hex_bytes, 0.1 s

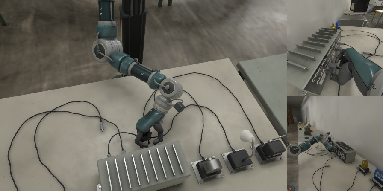R 70 752 270, 16 78 -60, -96 -3 -29, 9, tips 18 29 107, 18 64 108, 7 43 72, -10 41 63, -21 39 56. Base. Camera 807, 5 84 54, 100 -6 0

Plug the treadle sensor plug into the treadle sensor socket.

7BE7E17477F87C57F5E018008008008008008008008008008017FD81A8017FD81B800800800
